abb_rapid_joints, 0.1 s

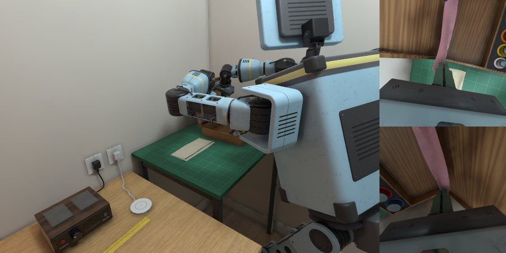R joints 125 -4 -112 41 -86 75 -65, 701 -45 1038, 37 -14 -92, 88 37 30, 2. L joints 113 32 -82 89 -103 77 -13, 620 132 1042, 38 -17 -91, -88 -37 -30, 2. Torso joints 443. Base. Camera -427 717 1411, 84 -38 -37, -44 -90 -6
T_ROB_R: MoveAbsJ [125.1,-4.2,-111.9,41.1,-85.9,75.0,-64.7], vmax, fine, tool0;
T_ROB_R: g_MoveTo 2.3;
T_ROB_L: MoveAbsJ [113.0,32.5,-82.1,89.2,-103.1,77.4,-12.7], vmax, fine, tool0;
T_ROB_L: g_MoveTo 2.2;
Set_torso [443.5];
Set_base [0.0,0.0,0.0];

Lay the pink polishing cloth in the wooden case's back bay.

T_ROB_R: MoveAbsJ [122.4,-3.3,-114.2,38.4,-89.1,71.4,-65.9], vmax, fine, tool0;
T_ROB_R: g_MoveTo 0.2;
T_ROB_L: MoveAbsJ [111.2,26.9,-83.5,83.5,-107.1,74.3,-12.5], vmax, fine, tool0;
T_ROB_L: g_MoveTo 0.2;
